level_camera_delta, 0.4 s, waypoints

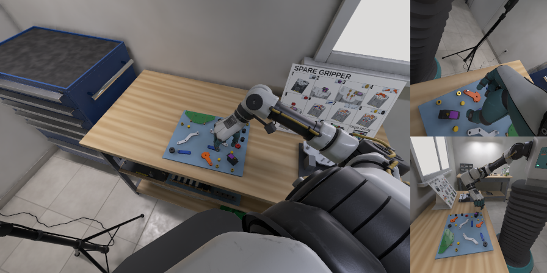R 75 567 371, 0 100 0, -93 0 -37, 31, tips 15 13 125, 15 74 126, 7 44 74, -10 40 66, -21 39 60. Base. Head -31 53. Camera 1494, 0 80 59, 100 0 0

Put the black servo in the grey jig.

R513516499500488500489t500509500i500497500m500500500r500500500l500499501 B500500501 E500500
